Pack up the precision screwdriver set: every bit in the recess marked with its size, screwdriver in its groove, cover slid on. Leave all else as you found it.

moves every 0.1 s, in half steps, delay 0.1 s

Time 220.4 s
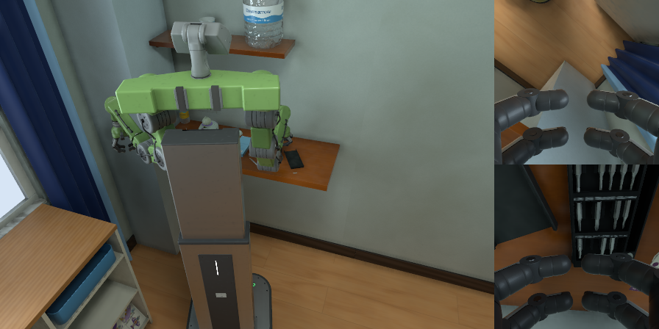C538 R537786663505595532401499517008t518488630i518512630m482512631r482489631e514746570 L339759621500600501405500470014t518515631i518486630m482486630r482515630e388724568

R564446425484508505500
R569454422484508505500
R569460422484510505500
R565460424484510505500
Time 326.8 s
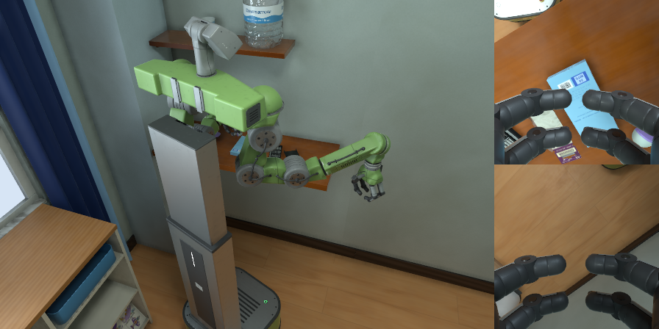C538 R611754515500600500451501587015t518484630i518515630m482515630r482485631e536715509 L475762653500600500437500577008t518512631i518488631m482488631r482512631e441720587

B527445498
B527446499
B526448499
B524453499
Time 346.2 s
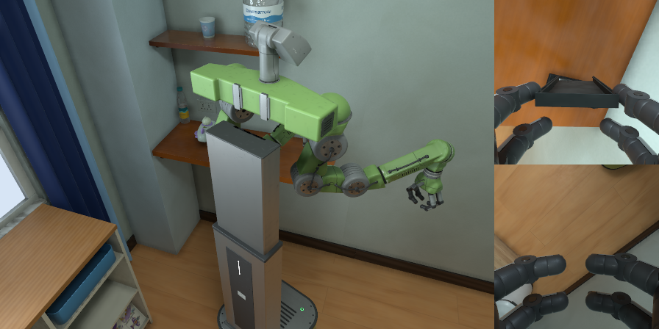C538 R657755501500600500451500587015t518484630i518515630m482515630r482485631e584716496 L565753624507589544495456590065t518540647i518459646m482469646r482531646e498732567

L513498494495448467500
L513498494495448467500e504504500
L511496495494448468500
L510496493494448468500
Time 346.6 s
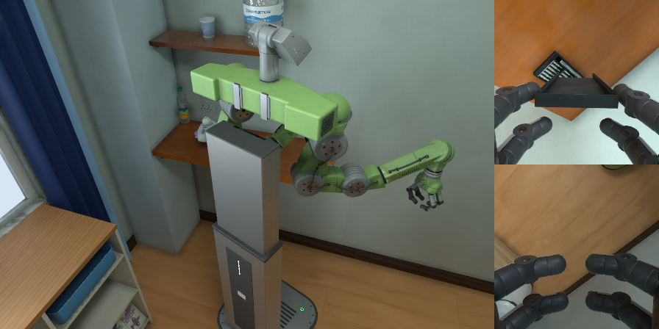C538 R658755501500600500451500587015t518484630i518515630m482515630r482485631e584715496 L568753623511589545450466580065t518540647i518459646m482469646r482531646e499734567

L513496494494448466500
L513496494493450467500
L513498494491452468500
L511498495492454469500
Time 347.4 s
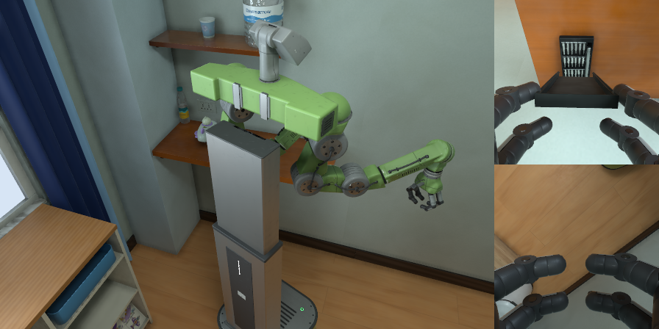C538 R658755501500600500451500587015t518484630i518515630m482515630r482485631e584715496 L575752620517587547407499536065t518540647i518459646m482469646r482531646e503738568

L478534455
L476534451499500498500
L476536449497500499500
L477538446
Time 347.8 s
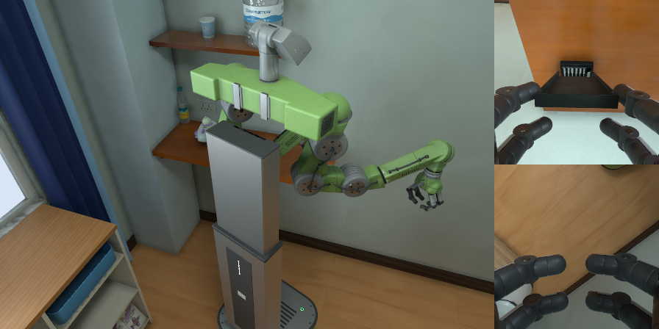C538 R657755501500600500451500587015t518484630i518515630m482515630r482485631e584715496 L570760610518587547407500536065t518540647i518459646m482469646r482531646e495742563

L478542448497500502500
L477548450
L481554455496500500500
L481560460496500500500
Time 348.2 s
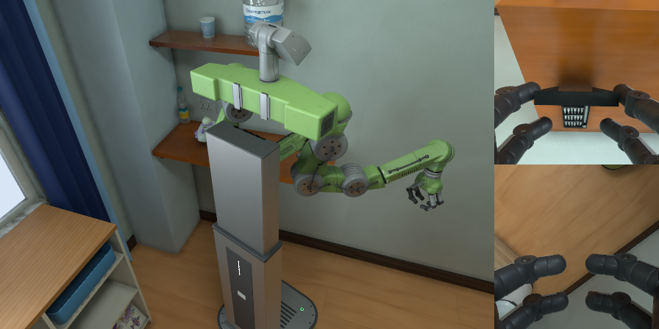C538 R658755501500600500451500587015t518484630i518515630m482515630r482485631e584715496 L566770599517588545407499536065t518540647i518459646m482469646r482531646e486745560

L485558469496500500500
L488556477
L491552482497500502500
L492544488
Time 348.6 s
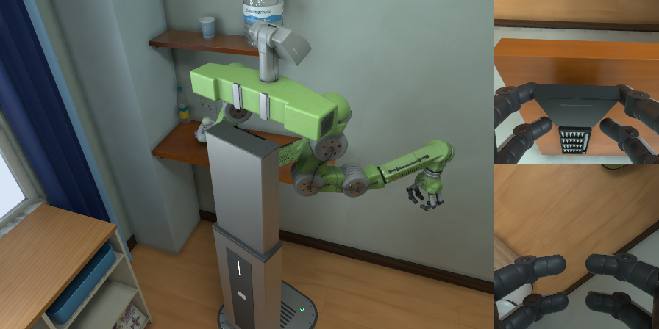C538 R657755501500600500451500587015t518484630i518515630m482515630r482485631e584715496 L564783592516589543407500536065t518540647i518459646m482469646r482531646e480747560

L495534492
L497526495
L496516498
L494508499t500495500i500508500
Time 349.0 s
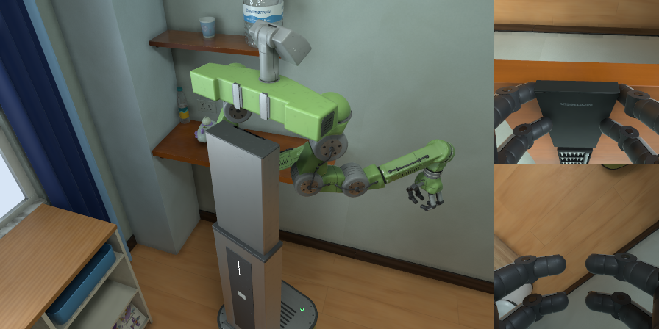C538 R658755501500600500451500587015t518484630i518515630m482515630r482485631e584715496 L563790591515589543407499536065t518540647i518459647m482469646r482531646e478748560

Lt500498500i500503500
Lt500501500i500499500r500501500
Lt500501500i500499500m500498500r500502500
Lt500502500i500498500m500497500r500503500
Lt500502500i500497500m500496500r500503500
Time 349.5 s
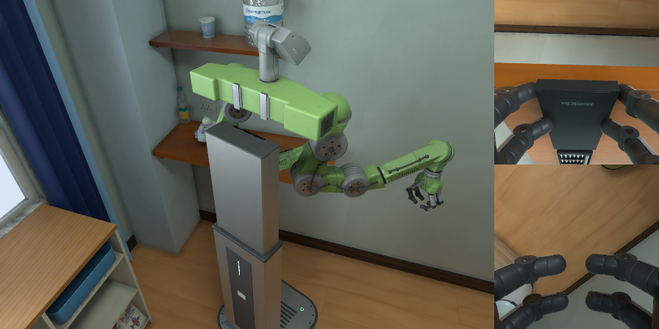C538 R657755501500600500451500587015t518484630i518515630m482515630r482485631e584715496 L563791591516589542407500536068t519542647i518458646m482469646r482532646e477749560

L498502501500500500500t500505499i500493500m500492500r500508500
Lt500507499i500490500m500487500r500513500
Lt500504500i500488501m500489501
L498500501t500500501i500489500r500507500
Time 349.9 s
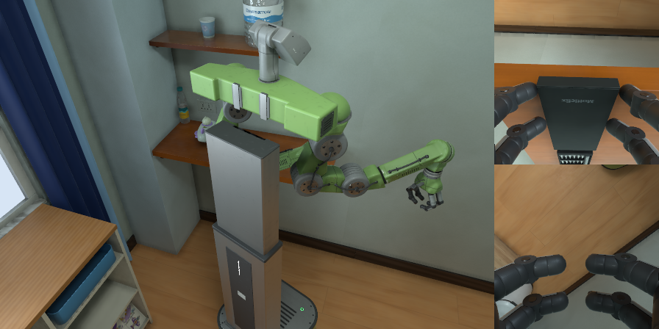C538 R657755501500600500451500587015t518484630i518515630m482515630r482485631e584715496 L563791591516589542407500536076t519547646i518455646m482461646r482540646e477749560

Lt500498500m500497500
Li500494500
Li500497500m500499500
Li500498500
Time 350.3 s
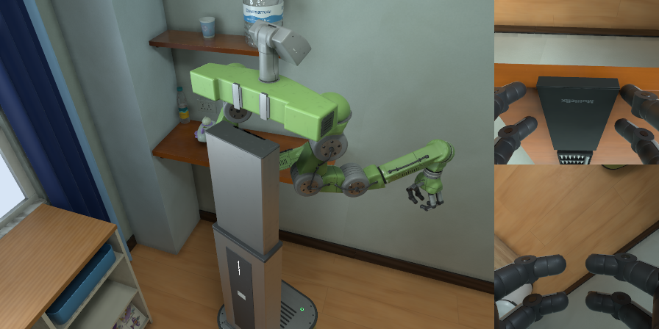C538 R657755501500600500451500587015t518484630i518515630m482515630r482485631e584715496 L563791591516589542407500536085t519547646i518445646m482453647r482546646e477749560

Li500499500
Li500501500
L499492503498500501500i500502500
L500482507495500503500
L503482515487500506500i500504500
L505488523478500510500i500505500
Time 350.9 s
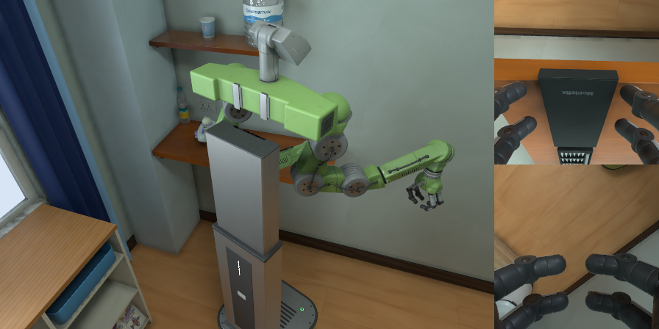C538 R657755501500600500451500587015t518484630i518515630m482515630r482485631e584715496 L563789592515591539407499536084t519547646i518447646m482453647r482546646e479748560

L507494526473500510500i500505500
L510498527473500510500i500504500
L510504530475500509500
L508506528475500509500
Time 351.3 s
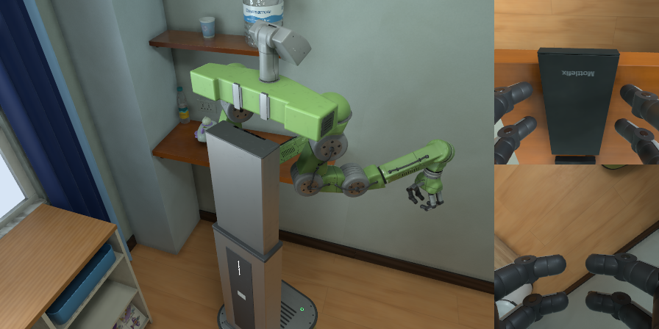C538 R658755501500600500451500587015t518484630i518515630m482515630r482485631e584715496 L566788597507598520407500536079t519547646i518452646m482453647r482546646e488747561

L506508525473500510500
L504512521478500510500
L501514513484500505500
L499512506492500503500
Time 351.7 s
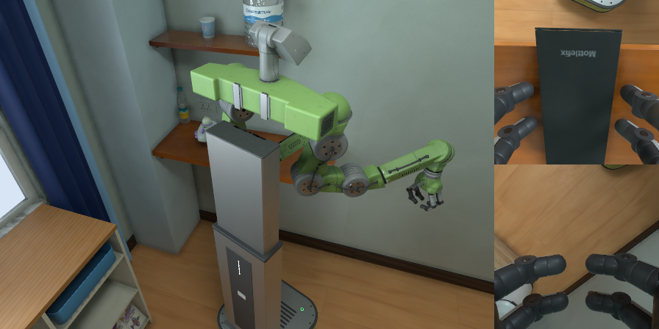C538 R658755501500600500451500587015t518484630i518515630m482515630r482485631e584715496 L567791602500600502407499537078t519547646i518453646m482453647r482546646e498745567

L498506501
hold
L496500498
Lt500498500i500503500m500503500r500496500
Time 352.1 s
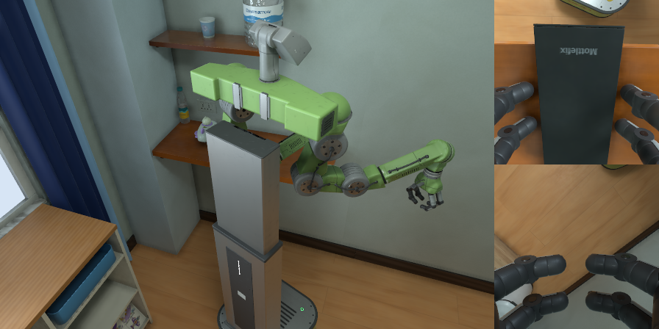C538 R657755501500600500451500587015t518484630i518515630m482515630r482485631e584715496 L567792602500600500407500537078t519547646i518453646m482453647r482546646e500745568

Lt500496500i500505500m500505500r500494500
Lt500496500i500505500
Lt500495500i500505500m500505500r500495500
Lt500495500i500505500m500505500r500495500
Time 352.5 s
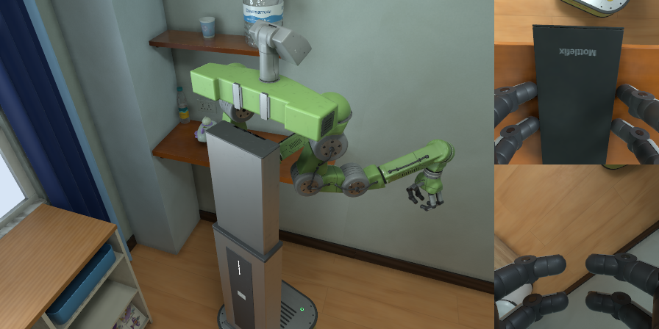C538 R658755501500600500451500587015t518484630i518515630m482515630r482485631e584715496 L567792602500600500407500537070t519543646i518457646m482456647r482541646e500745568

Lt500495500i500501500m500505500r500500501
Lt500498500i500505500r500496500
Lt500491499i500515498m500514498r500485498
Lt500485497i500524496m500523496r500476495
Lt500483497i500526495m500525496r500474495
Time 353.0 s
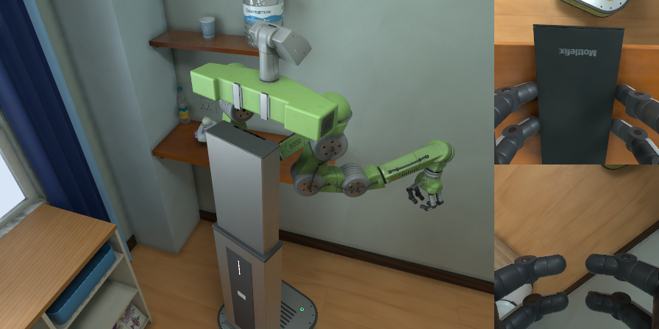C538 R657755501500600500451500587015t518484630i518515630m482515630r482485631e584715496 L567792602500600500407500537065t519540646i518459646m482459646r482540646e500745568

hold
hold
L498500501
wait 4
L497498499
L496496500
hold
hold
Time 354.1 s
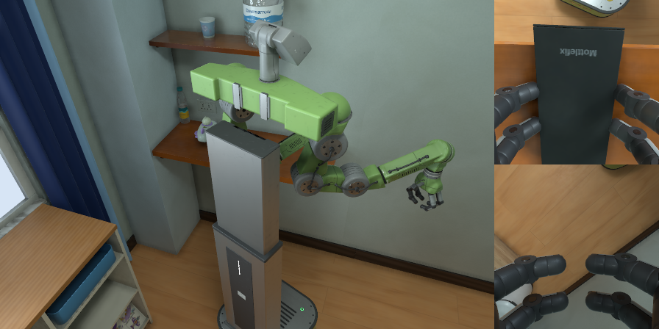C538 R658755501500600500451500587015t518484630i518515630m482515630r482485631e584715496 L567792602500600500407499537064t519539646i518460646m482459646r482539646e500745568

hold
L500498504500496500500
L502496511500494500500
L503496512
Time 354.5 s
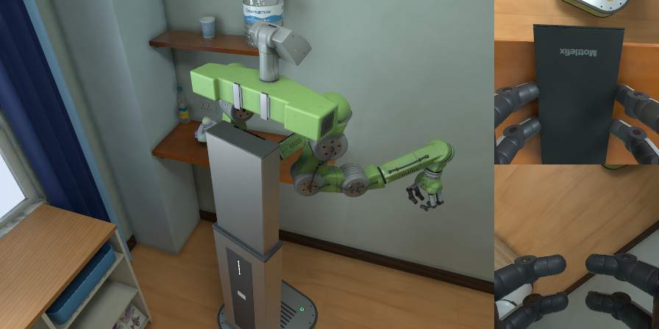C538 R657755501500600500451500587015t518484630i518515630m482515630r482485631e584715496 L567792603499600500406499535064t519539646i518460646m482459646r482539646e500745569

L503498512
L501498509
hold
hold
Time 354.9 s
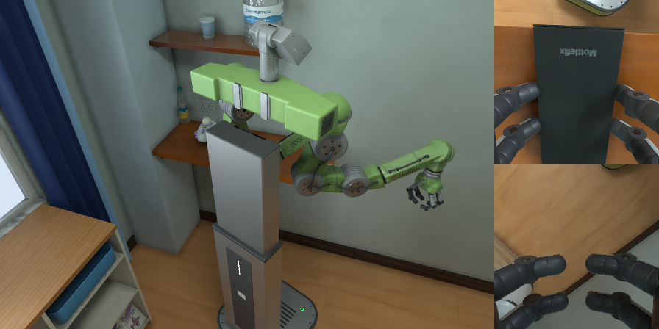C538 R658755501500600500451500587015t518484630i518515630m482515630r482485631e584715496 L568791605499600500406499534064t519539646i518460646m482459646r482539646e502744570

hold
L499500503
L501502509
hold
hold
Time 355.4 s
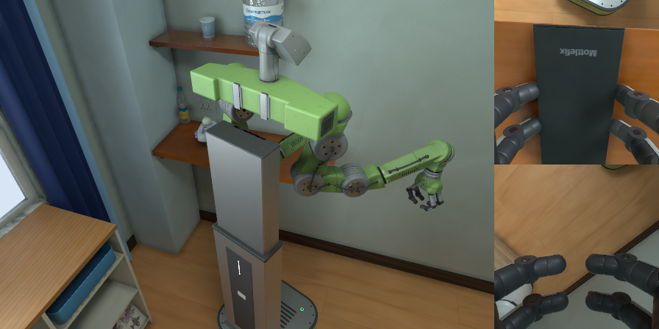C538 R657755501500600500451500587015t518484630i518515630m482515630r482485631e584715496 L569792606499600500406499534064t519539646i518460646m482459646r482539646e502744570

hold
hold
hold
L499500503
L500500504
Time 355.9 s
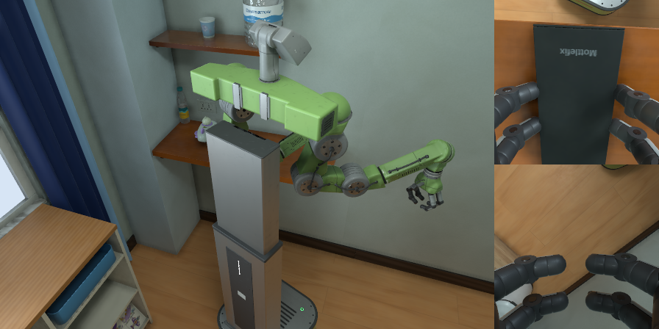C538 R657755501500600500451500587015t518484630i518515630m482515630r482485631e584715496 L569792606499600500406499534064t519539646i518460646m482459646r482539646e502744570

L499498506
L498498504
L499498503
hold
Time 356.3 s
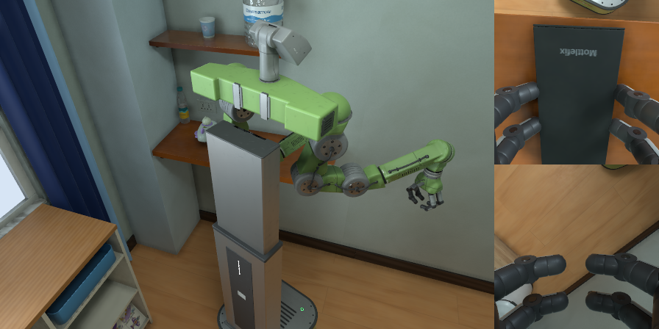C538 R658755501500600500451500587015t518484630i518515630m482515630r482485631e584715496 L569792607499600500406499534064t519539646i518460646m482459646r482539646e503744571

L497500502
L498500504
L499498503
L499498503
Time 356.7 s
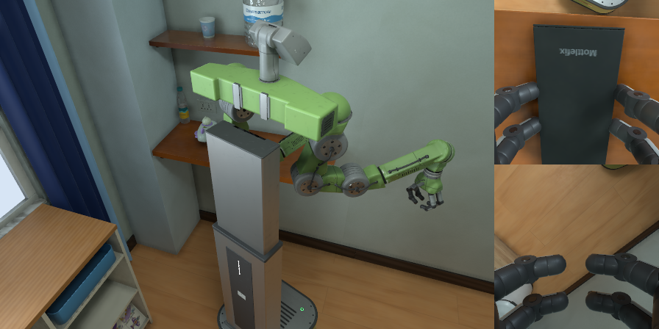C538 R657755501500600500451500587015t518484630i518515630m482515630r482485631e584715496 L570792608499600500406499534064t519539646i518460646m482459646r482539646e503744571

L499498503
L498498504
hold
L499498503
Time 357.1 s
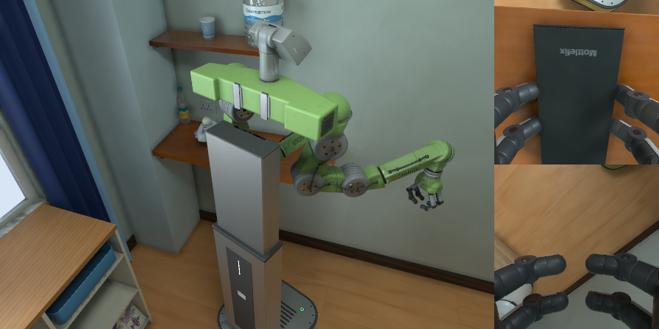C538 R658755501500600500451500587015t518484630i518515630m482515630r482485631e584715496 L570792609499600500406499534064t519539646i518460646m482459646r482539646e504744572

L499498503
L498498504
hold
L499498503
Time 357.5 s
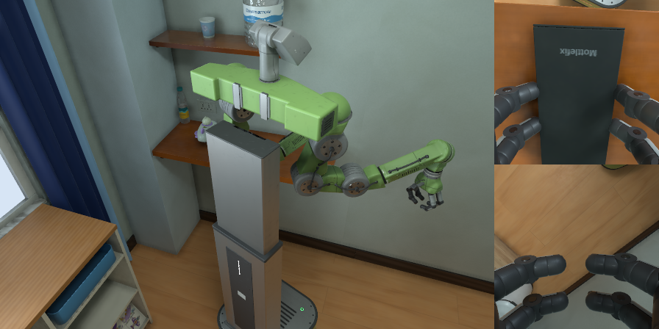C538 R657755501500600500451500587015t518484630i518515630m482515630r482485631e584715496 L570792609499600500406499534064t519539646i518460646m482459646r482539646e504743572

hold
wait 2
L496498498
L495500496
hold
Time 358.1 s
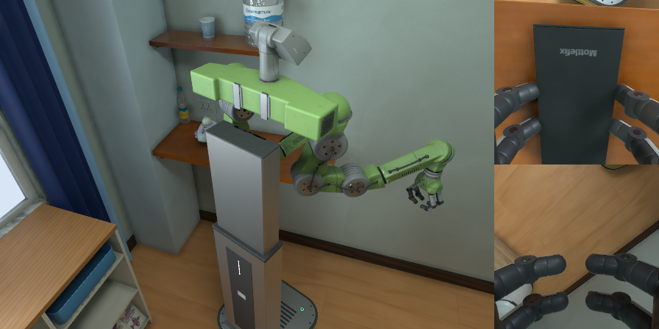C538 R658755501500600500451500587015t518484630i518515630m482515630r482485631e584715496 L570791610499600500406499534064t519539646i518460646m482459646r482539646e504743572

L498500497
L499500498
L497500499
hold
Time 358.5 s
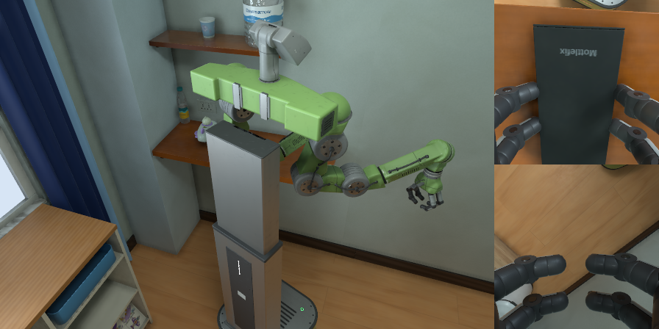C538 R657755501500600500451500587015t518484630i518515630m482515630r482485631e584715496 L570792609499600500406499534064t519539646i518460646m482459646r482539646e504743572

hold
L498500501
L499500503
L498498504
L498498504
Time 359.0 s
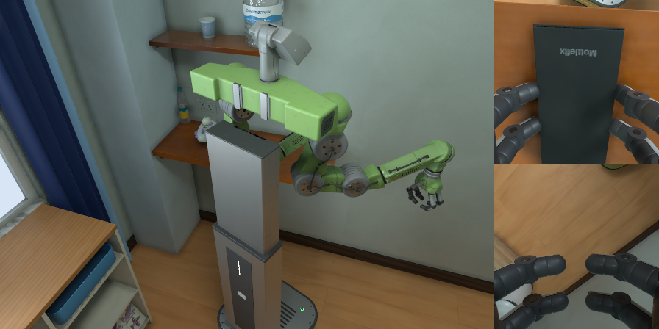C538 R657755501500600500451500587015t518484630i518515630m482515630r482485631e584715496 L570792609499600500406499534064t519539646i518460646m482459646r482539646e504743572

hold
L498498501
L499498503
hold
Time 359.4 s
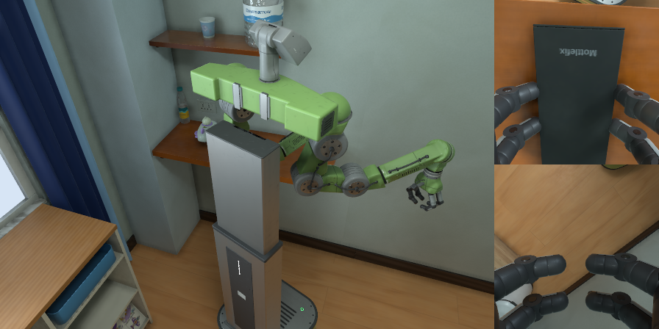C538 R657755501500600500451500587015t518484630i518515630m482515630r482485631e584715496 L570792610499600500406499534064t519539646i518460646m482459646r482539646e505743572

L498500504
hold
L498498501
L499498503
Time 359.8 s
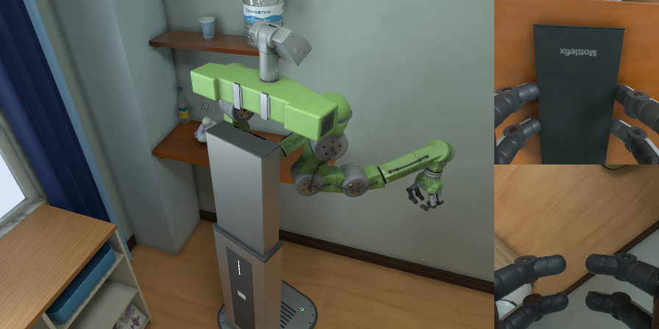C538 R658755501500600500451500587015t518484630i518515630m482515630r482485631e584715496 L571792611499600500406499534064t519539646i518460646m482459646r482539646e505743573

hold
L498498504
hold
hold
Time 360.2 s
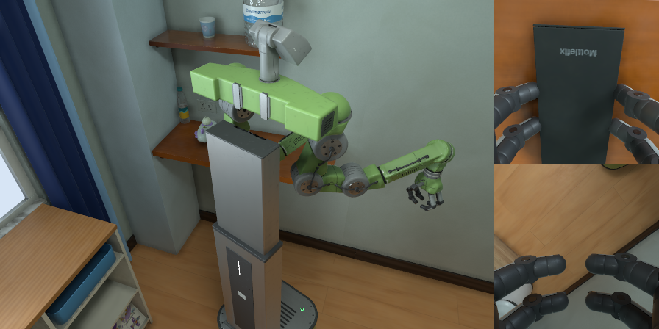C538 R658755501500600500451500587015t518484630i518515630m482515630r482485631e584715496 L571792611499600500406499534064t519539646i518460646m482459646r482539646e505743573

L498500501
hold
hold
L497498499
hold
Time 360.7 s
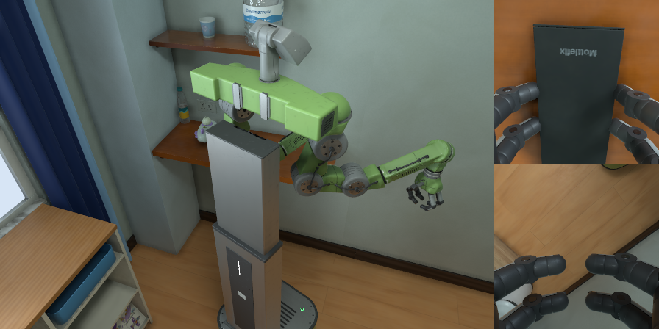C538 R657755501500600500451500587015t518484630i518515630m482515630r482485631e584715496 L571792611499600500406499534064t519539646i518460646m482459646r482539646e506743573

hold
L498498501
hold
L499498503
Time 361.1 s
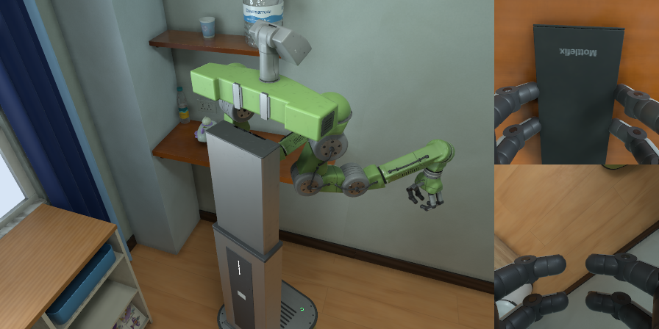C538 R657755501500600500451500587015t518484630i518515630m482515630r482485631e584715496 L571792612499600500406499534064t519539646i518460646m482459646r482539646e506743573

hold
hold
L497500502
L498498504
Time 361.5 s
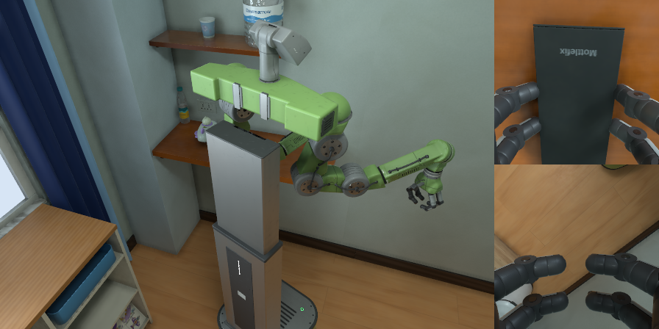C538 R658755501500600500451500587015t518484630i518515630m482515630r482485631e584715496 L571792612499600500406499534064t519539646i518460646m482459646r482539646e506743573

L499498503
L499498503
hold
hold
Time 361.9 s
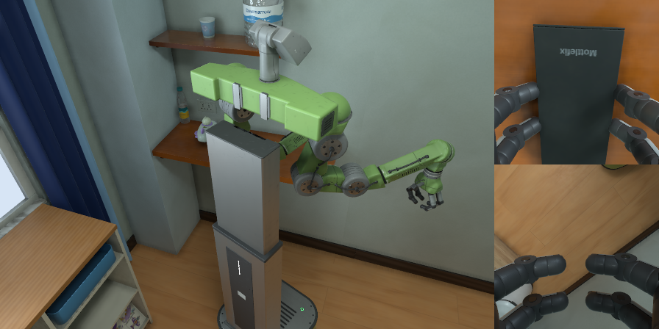C538 R657755501500600500451500587015t518484630i518515630m482515630r482485631e584715496 L572792613499600500406499534064t519539646i518460646m482459646r482539646e506743574

hold
L498500501
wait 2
L497500502
L498500504
L499498503
hold
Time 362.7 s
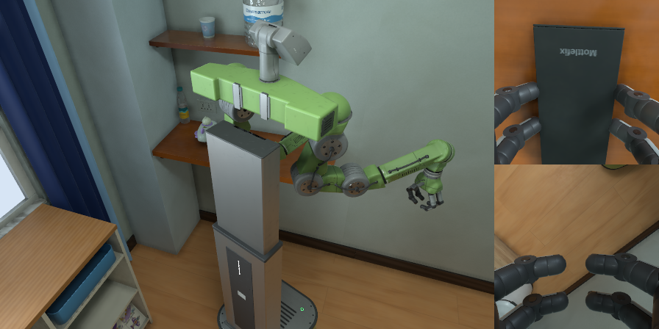C538 R657755501500600500451500587015t518484630i518515630m482515630r482485631e584715496 L572792613499600500406499534064t519539646i518460646m482459646r482539646e507743574

L498498501
hold
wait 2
L497500502
hold
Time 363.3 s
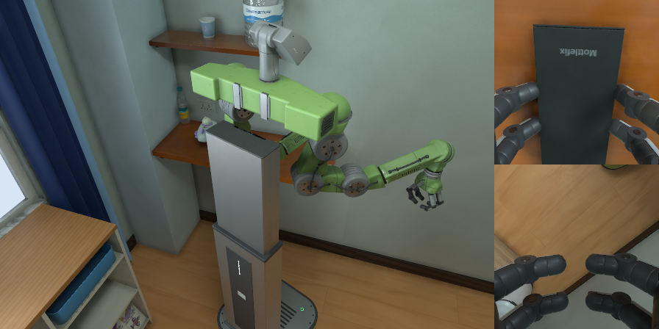C538 R658755501500600500451500587015t518484630i518515630m482515630r482485631e584715496 L572792614499600500406499534064t519539646i518460646m482459646r482539646e507742574

L498498501
L499498503
hold
L498500501
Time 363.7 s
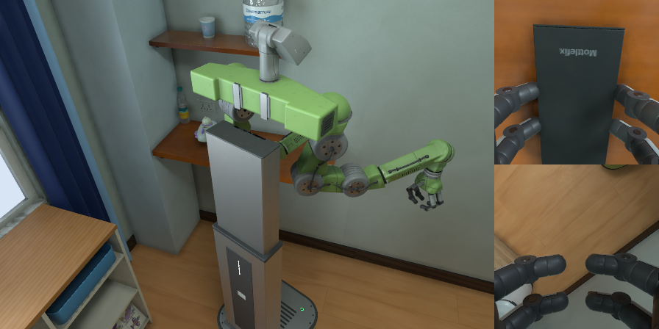C538 R657755501500600500451500587015t518484630i518515630m482515630r482485631e584715496 L572792614499600500406499534064t519539646i518460646m482459646r482539646e507742575

L498500501
hold
L497498502
hold
hold
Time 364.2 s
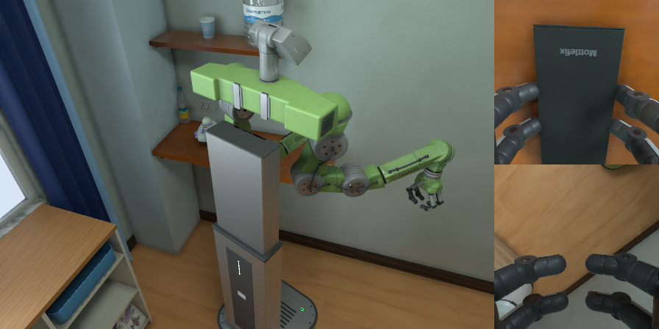C538 R658755501500600500451500587015t518484630i518515630m482515630r482485631e584715496 L572792615499600500406499534064t519539646i518460646m482459646r482539646e508742575

hold
hold
L498500501
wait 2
L498498504
hold
L498500501
